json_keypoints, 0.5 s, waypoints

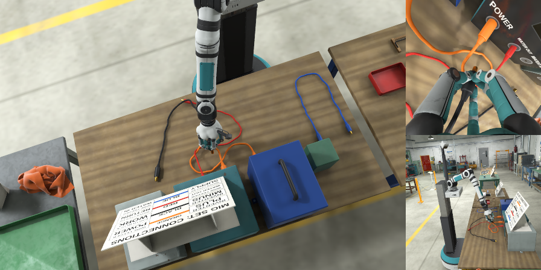R 581 -322 121, 36 -12 -93, -31 -95 0, 16, tips 0 -12 145, 7 -2 143, 6 9 145, -15 20 145, -25 -10 146. Base. Camera 1017 -365 1490, -34 2 -94, 32 94 -10
{"arm": {"points": [537.5, -308.4, 231.6, 586.2, -305.3, 120.5, 575.1, -339.7, 120.6], "thumb": [0.0, -11.7, 145.2], "index": [7.2, -2.3, 142.8], "middle": [6.5, 9.5, 145.1], "ring": [-14.6, 20.3, 145.2], "little": [-24.5, -9.5, 145.6]}, "base": [0.0, 0.0, 0.000]}

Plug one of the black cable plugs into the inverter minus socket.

{"arm": {"points": [542.6, -273.9, 231.9, 583.8, -285.3, 119.3, 577.4, -305.5, 121.0], "thumb": [0.0, -0.9, 138.9], "index": [-5.8, 2.2, 133.9], "middle": [-4.2, -6.0, 132.7], "ring": [-8.0, 3.7, 136.1], "little": [-5.5, 1.5, 134.6]}, "base": [-0.1, 0.0, 0.000]}
